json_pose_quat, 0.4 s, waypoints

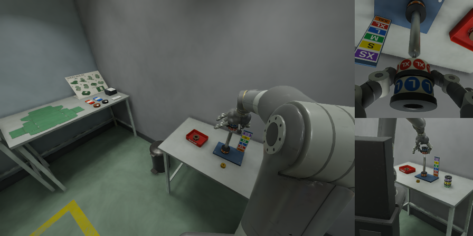R 648 -162 1059, 47 -14 -87, 27 96 -1, 47, tips 0 -37 175, 30 100 174, 0 33 177, -30 95 177. Base. Camera 28 160 1544, 82 4 -57, 4 -100 0
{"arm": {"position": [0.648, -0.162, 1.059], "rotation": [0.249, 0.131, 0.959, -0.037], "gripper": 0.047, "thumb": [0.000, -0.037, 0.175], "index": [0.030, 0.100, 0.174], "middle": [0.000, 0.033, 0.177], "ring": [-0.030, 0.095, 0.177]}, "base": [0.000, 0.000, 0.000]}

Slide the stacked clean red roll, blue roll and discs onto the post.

{"arm": {"position": [0.649, -0.163, 0.932], "gripper": 0.032, "thumb": [0.000, -0.023, 0.172], "index": [0.030, 0.100, 0.175], "middle": [0.000, 0.012, 0.172]}}
